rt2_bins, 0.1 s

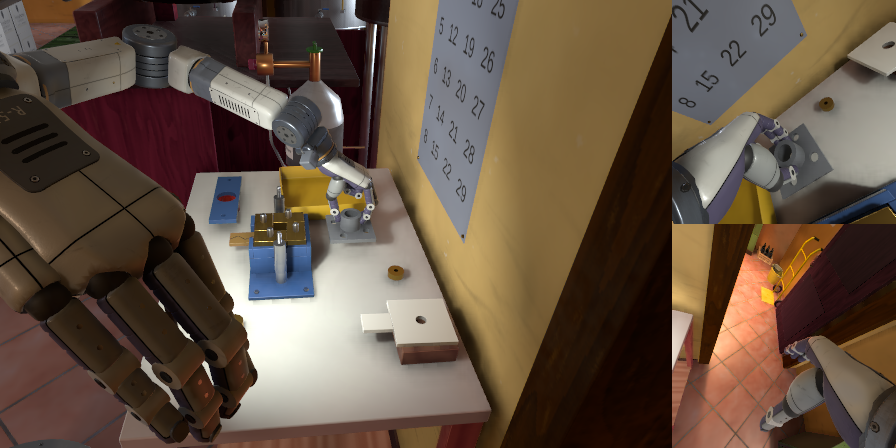R 625 -34 398, 0 0 -100, 100 0 0, 96, tips 15 -12 123, 21 106 124, 4 106 125, -13 107 122, -28 104 102. L 519 599 77, 0 0 -100, -89 -45 0, 32, tips 16 -24 124, 25 -71 125, 7 -70 125, -10 -43 56, -22 -42 51. Base. Camera 785 -161 598, -30 77 -56, 92 38 3

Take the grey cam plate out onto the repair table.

0 128 128 128 128 128 128 0 128 128 128 128 128 128 128 128 128 128 128 128 128 128 128 129 129 121 128 128 128 210 128 128 128 128 128 128 128 128 128 128 128 128 128 128 128 128 128 128
